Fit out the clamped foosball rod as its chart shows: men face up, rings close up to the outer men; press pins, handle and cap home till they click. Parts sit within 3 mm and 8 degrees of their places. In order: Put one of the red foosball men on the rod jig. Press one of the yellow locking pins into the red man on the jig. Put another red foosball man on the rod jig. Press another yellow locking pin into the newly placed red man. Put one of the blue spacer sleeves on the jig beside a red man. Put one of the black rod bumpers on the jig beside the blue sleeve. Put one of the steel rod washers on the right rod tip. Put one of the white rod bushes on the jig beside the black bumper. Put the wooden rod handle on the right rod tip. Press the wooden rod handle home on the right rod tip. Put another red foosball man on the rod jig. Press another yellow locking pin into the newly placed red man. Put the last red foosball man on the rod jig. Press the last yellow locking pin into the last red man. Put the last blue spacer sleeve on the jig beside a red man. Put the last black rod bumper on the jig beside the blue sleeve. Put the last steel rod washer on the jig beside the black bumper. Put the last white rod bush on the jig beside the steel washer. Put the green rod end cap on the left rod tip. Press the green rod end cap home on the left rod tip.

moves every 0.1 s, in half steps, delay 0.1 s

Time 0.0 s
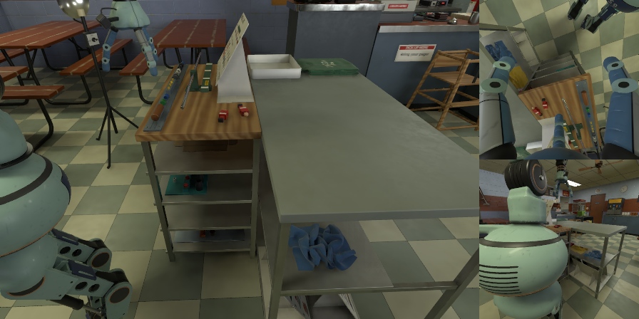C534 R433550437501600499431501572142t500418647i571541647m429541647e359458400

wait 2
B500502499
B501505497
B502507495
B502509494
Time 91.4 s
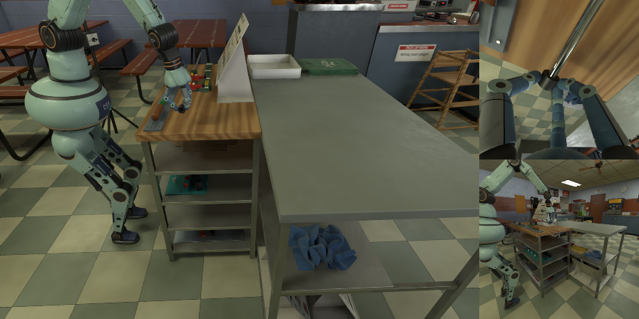C534 R449605495517598505598483506017t500460646i507501647m496500648e382484523

hold
R500500500
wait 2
R499500525
R498502551
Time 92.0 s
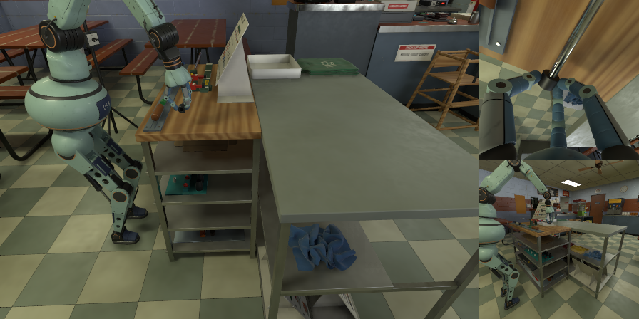C534 R449605495517598505598483506017t500460646i507501647m496500648e382484523

R497502571496500500500
R496502586
R496502592498500499500
R496502592
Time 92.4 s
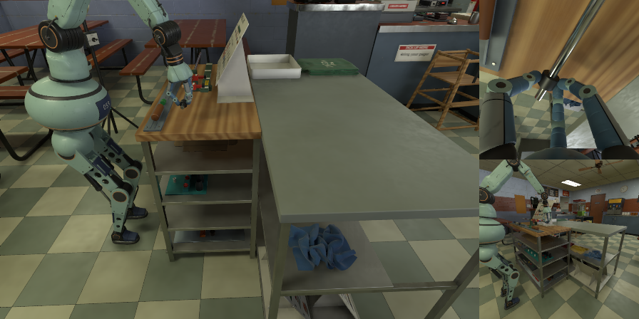C534 R449605512517598503598483507017t500460646i507501647m496500648e380480533

R497502588500500500500
R497502582
R497502565
R498502546
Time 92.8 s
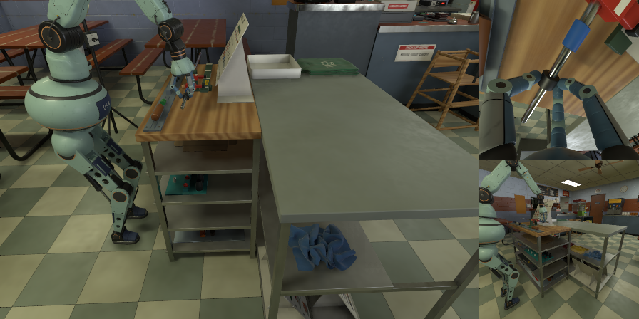C534 R448605531518598502598482507017t500460646i507501647m496500648e379478541

R500502523
hold
hold
hold
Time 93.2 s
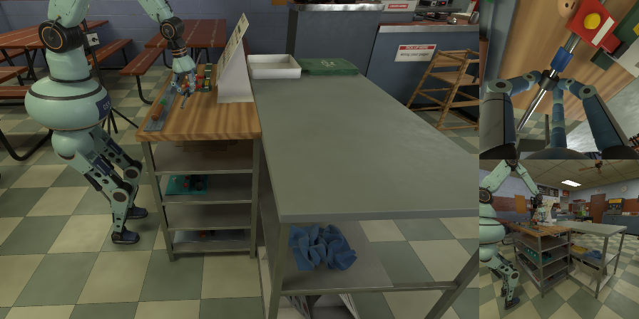C534 R448605535518598502598482507017t500460646i507501647m496500648e379478542

Rt500505499i491496495m509496495
Rt500501500i499500500m501500500
Rt500498500i502501500m498501500
Rt500496500i503502500m496502500
Rt500489500i512508499m486508499
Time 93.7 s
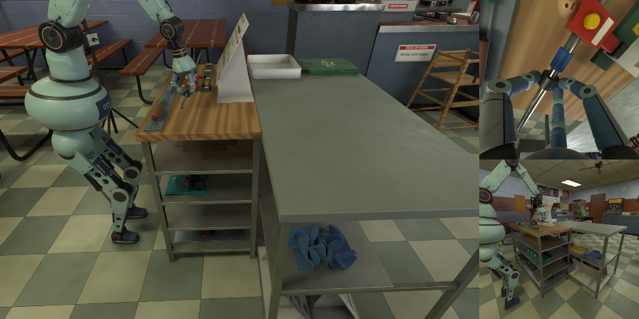C534 R448605536518598503598482507021t500459646i509503648m495501648e379478542

R501500498t500477500i529518499m467520497
Rt500484500i527517499m466521497
Rt500495500m477515499
Rt500506500i508506499m491506500
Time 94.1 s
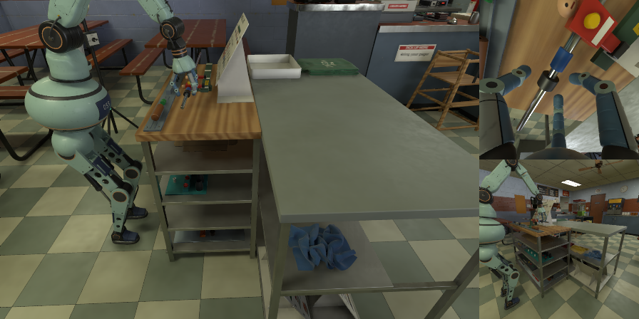C534 R448605535518598503598482507075t500439647i533518647m466518646e379478542

Rt500509500m499501501
Rt500510500
Rt500510500
Rt500509500
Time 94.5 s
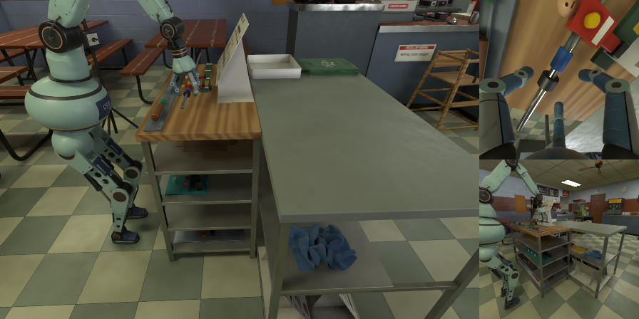C534 R448605535518598503598482507076t500448647i537521647m462521647e379478542

hold
hold
hold
hold
R500496500
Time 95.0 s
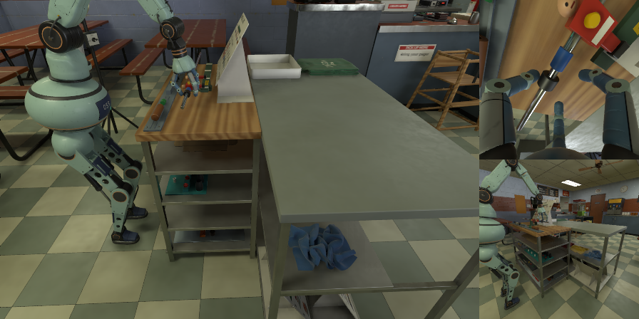C534 R448605535518598503598482507070t500457647i538521647m462521647e379478542

R500490500
R500480500
R500466500
R500450500
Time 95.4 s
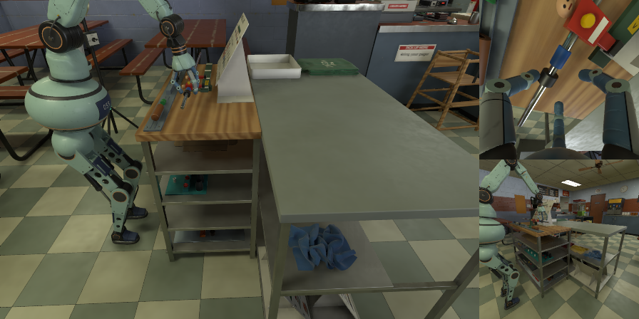C534 R448600535518598503598482507070t500457647i538521647m462521647e377476542

R489458519499500502500t500503499i496498499m504498499
R468484552499500504500t500507499i491495499m509495499
R454506579500500504500t500503500i496498500m504498500
R448512588500502506500t500498501i502501501m498501501
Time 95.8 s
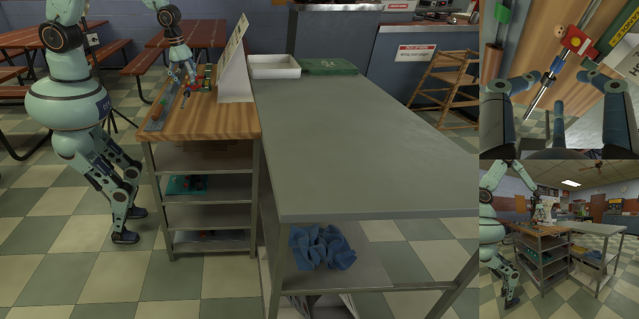C534 R442596545516599502599484507058t500462646i532518646m468518646e371472547

R448512589500502506500
R450514588500500506500
R453514591500500504500t500499500
R457514593500500504500
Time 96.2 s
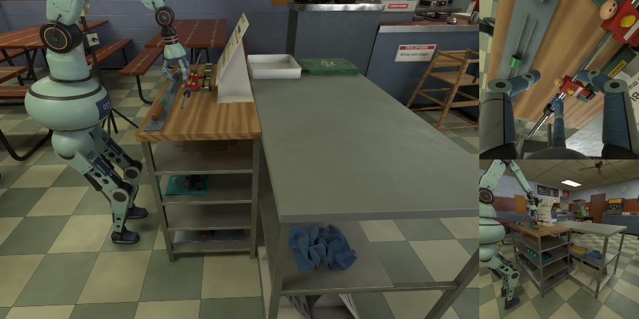C534 R431599565512599501599488506067t500458647i536521647m464520647e367470554

R461516594500500506500
R465520596500502506500
R469520600502502507500
R475520597
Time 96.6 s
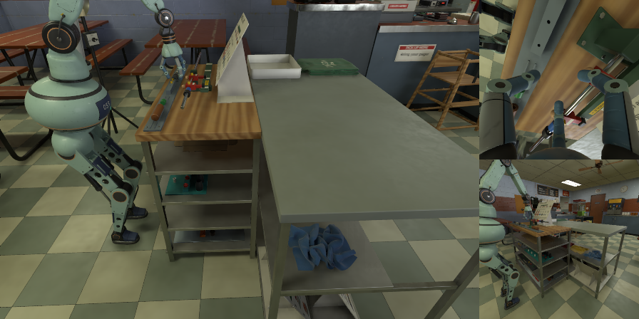C534 R423603587508600500600492505067t500458647i536521647m464520647e368472564

R476522600500500504500
R476524600500500506500
R478522599502500507500
R478522599502500505500
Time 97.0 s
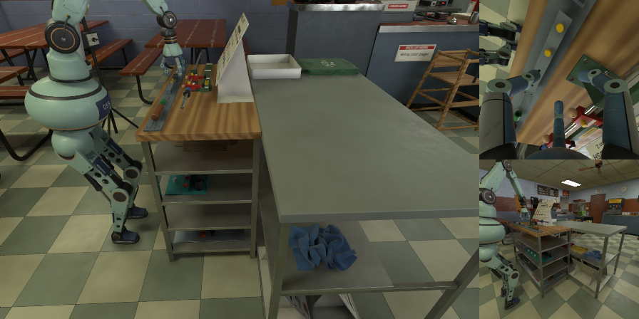C534 R418607606505600500600495505067t500458647i536521647m464520647e371475572

R478522599500500504500
R480520595500502504500
R483518581
R487514559501500503500
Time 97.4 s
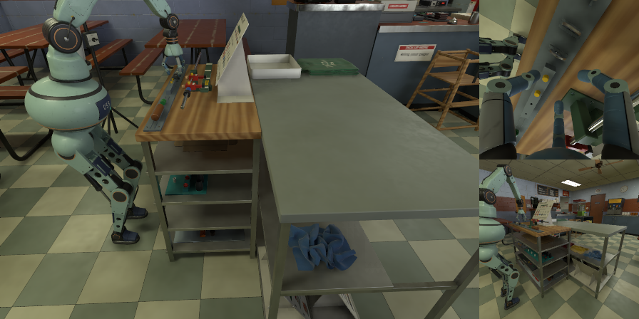C534 R413612629501600499600499503067t500458647i536521647m464520647e373484587

R493508536
R497504514
R499500504502500501500
hold
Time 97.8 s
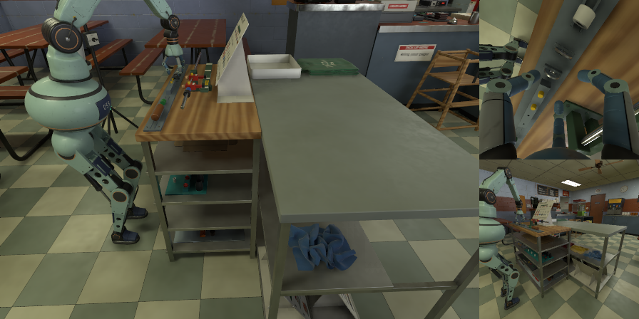C534 R412613634500600499600500504067t500458647i536521647m464520647e373486590

hold
hold
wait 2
R501518498500498500500
R499536497500496500500
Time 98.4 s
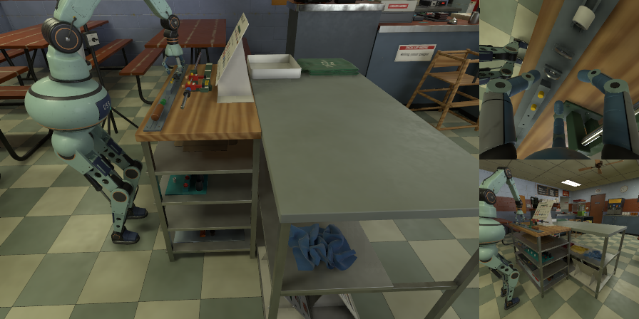C534 R412614634500600500600500504067t500458647i536521647m464520647e373486590

R498540499
R500532500
R500518500
hold
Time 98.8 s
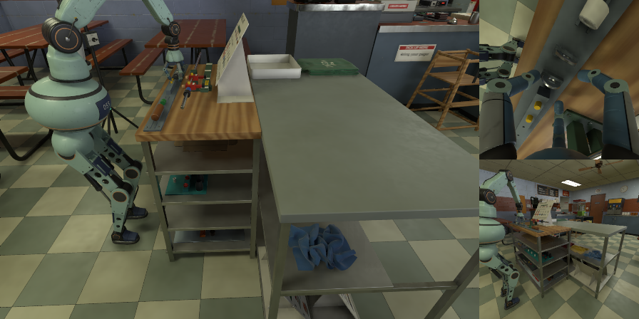C534 R412622634500600500600500505067t500458647i536521647m464520647e376490593

hold
Rt500505500i495497500m505498500
hold
Rt500506500m505497500
Rt500501500i495497500m505497500
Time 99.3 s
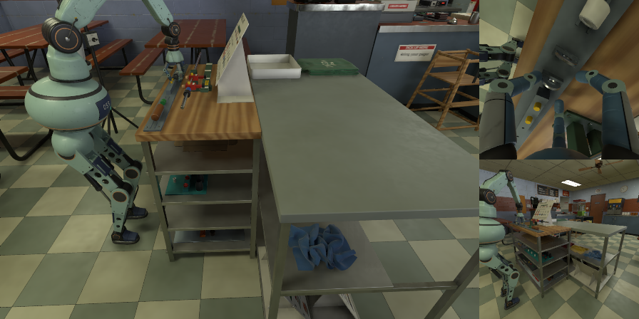C534 R411621634500600500600500505059t500462647i532518647m468519647e376490593

Ri495497500m505497500
Ri495497500m505497500
Ri495497500m505497500
Ri495497500m505497500
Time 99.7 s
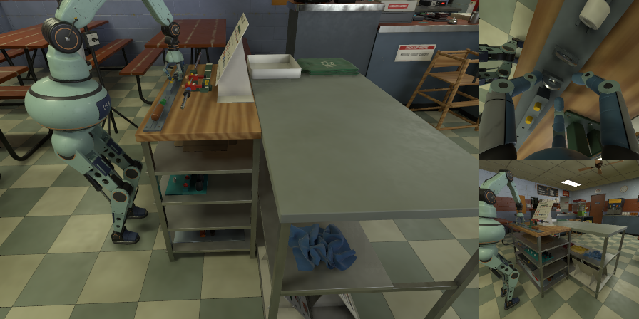C534 R412621634500600500600500505051t500461647i527516647m473516647e376490593

Ri495497500m505497500
Ri495497500m505497500
Ri495497500m505497500
Ri495497500m505497500
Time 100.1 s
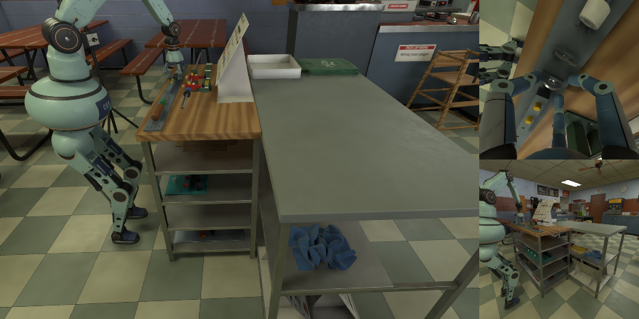C534 R412621634500600500600500505042t500461647i521512647m479512647e376490593

Ri495497500m505497500
Ri495497500m505497500
Ri495497499m505497499
Ri495497499m506497499
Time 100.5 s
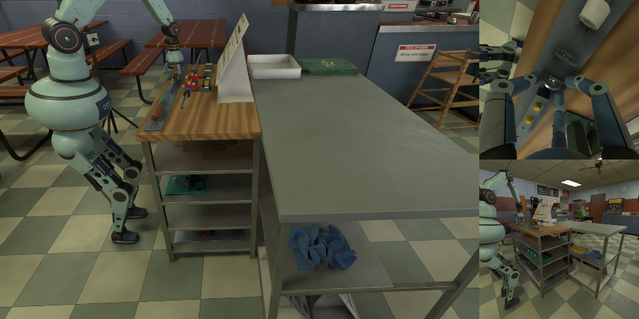C534 R412621634500600500600500505033t500461647i515509647m485509647e376490593

Ri495497500m505497500
Ri496498500m504497500
Ri496498500m504497500
Ri495497500m505497500
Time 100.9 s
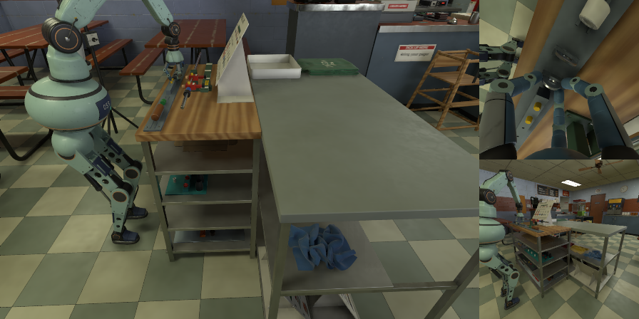C534 R412621634500600500600500505025t500461647i510506647m490505647e376490593

Rm505498500
Ri495497500m505498500
Rt500503499i497498498m503499498
Rt500507498i493496495m507497495
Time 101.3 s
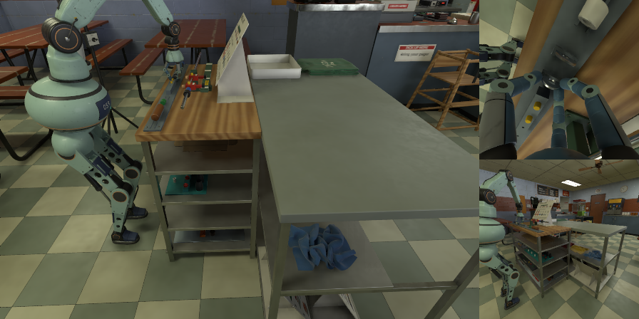C534 R412621634500600500600500505022t500461647i509505648m492504648e376490593

Rt500508498i491496494m508496494
Rt500507499
Rt500506499
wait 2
R500476494
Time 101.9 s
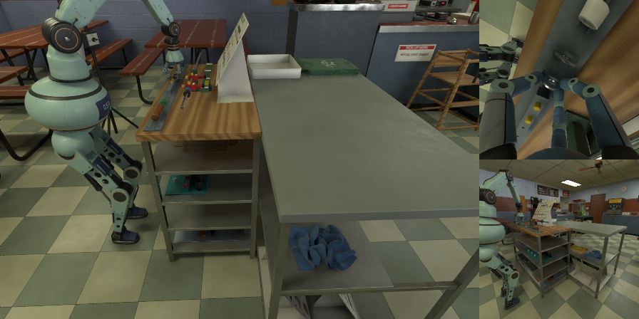C534 R412621634500600500600500505021t500463647i509505647m492504647e376490593

R502452484
R507448453
R511452423501500498500i493495496
R513456409
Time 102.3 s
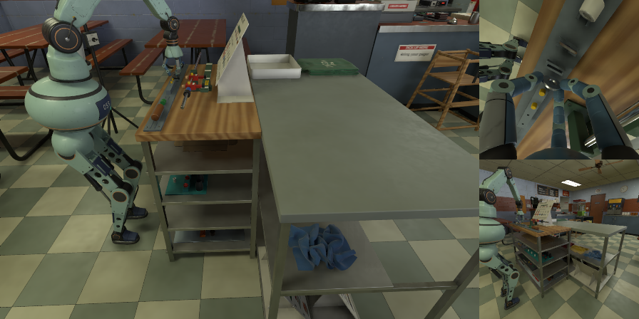C534 R412613629500600500600500505020t500463647i508505647m493503646e373484587

R511458406499500497500
R511460406499500497500
R513460407499502497500
R516464406499502497500
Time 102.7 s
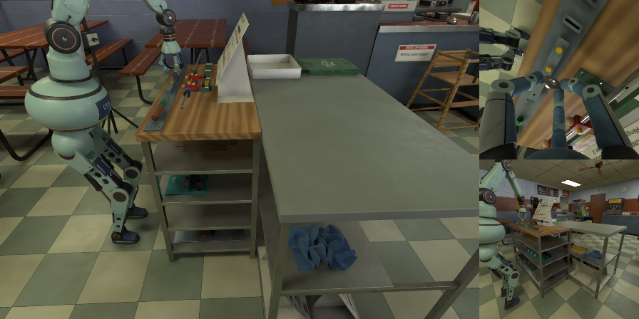C534 R415604608503600501600497505020t500463647i508505647m493503646e369474573

R516468404500500496500
R517472402
R517476402499500497500
R522482401499500497500
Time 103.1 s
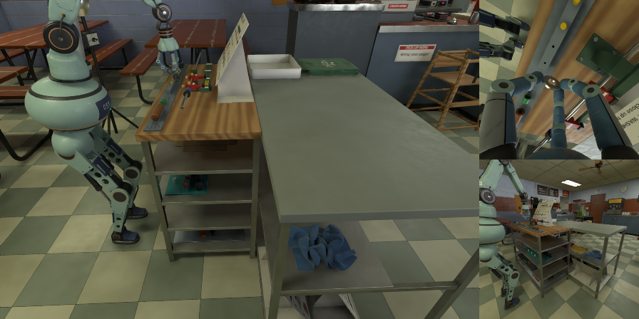C534 R419596584505600502600495505020t500463647i508505647m493503646e362467559

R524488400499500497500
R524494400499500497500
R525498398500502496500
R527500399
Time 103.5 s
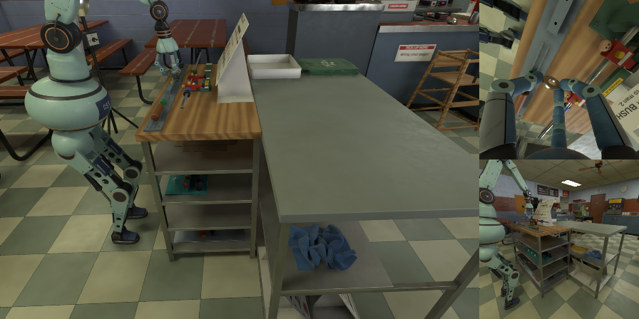C534 R424594562507600502600493505020t500463647i508505647m493503646e361466551

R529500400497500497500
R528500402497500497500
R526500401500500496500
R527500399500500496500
